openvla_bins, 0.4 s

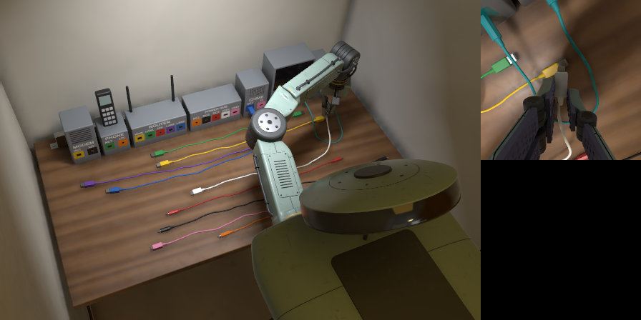R 289 -170 1713, -4 52 85, 99 13 -3, 13. Base. Camera 2123, 6 -61 -79

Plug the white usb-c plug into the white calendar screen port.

76 116 139 144 83 72 0 128 128 128
